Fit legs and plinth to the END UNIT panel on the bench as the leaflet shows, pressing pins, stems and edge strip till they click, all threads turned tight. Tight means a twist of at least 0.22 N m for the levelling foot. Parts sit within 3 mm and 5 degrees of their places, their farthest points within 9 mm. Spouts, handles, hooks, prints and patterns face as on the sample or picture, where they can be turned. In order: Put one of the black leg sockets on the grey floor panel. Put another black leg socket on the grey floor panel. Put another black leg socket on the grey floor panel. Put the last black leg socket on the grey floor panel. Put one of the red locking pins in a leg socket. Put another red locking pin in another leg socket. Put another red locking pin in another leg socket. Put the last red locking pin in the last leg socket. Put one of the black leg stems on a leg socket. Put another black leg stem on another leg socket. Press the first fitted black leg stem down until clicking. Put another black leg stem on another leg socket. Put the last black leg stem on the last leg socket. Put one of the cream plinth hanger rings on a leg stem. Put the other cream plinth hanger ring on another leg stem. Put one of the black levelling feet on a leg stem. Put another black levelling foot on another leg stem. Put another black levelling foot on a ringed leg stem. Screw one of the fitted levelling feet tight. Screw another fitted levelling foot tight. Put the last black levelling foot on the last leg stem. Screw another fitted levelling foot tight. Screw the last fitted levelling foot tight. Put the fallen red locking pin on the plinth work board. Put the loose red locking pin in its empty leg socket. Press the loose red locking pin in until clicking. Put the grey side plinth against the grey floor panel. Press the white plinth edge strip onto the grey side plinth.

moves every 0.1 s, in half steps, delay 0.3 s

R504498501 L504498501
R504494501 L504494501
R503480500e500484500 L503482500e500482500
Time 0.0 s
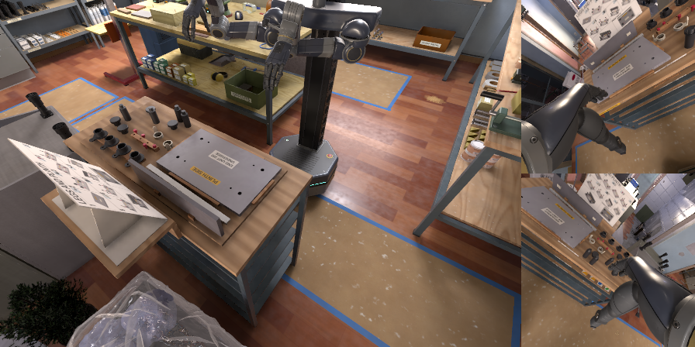C548 R426602561500600500447500415096t515488623i521606624m504606625r487607622l472604602e439616624 L507623488500600500553500585096t515512623i521394624m504394625r487393622l472396602e527622566

R503464500e500466500 L503466500e500466500
R504452501e500456497 L503452503e500456497
R503448503e500454497 L503448503e499454494
R504450501e500454497 L503450500e500454497
R504454501e500456500 L503454500e500456500
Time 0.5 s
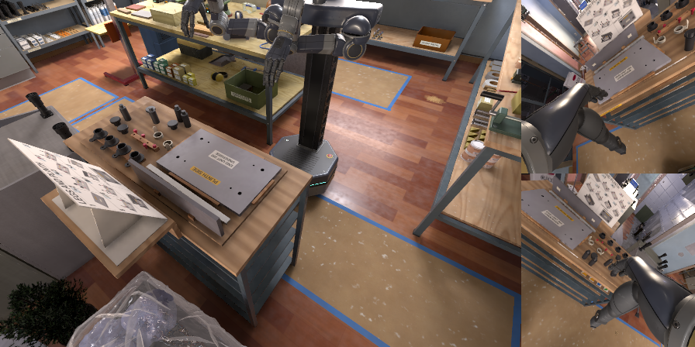C548 R426597561500600500447500415096t515488623i521606624m504606625r487607622l472604602e439611624 L507617488500600500553500585096t515512623i521394624m504394625r487393622l472396602e527617566

R503456500e500458500 L504458501e500458500
R502460501e500462500 L504462501e500462500
R504470501e499472502 L504472501e499470502
R504486501 L502486501e500482503
Re499498502 Le500496500
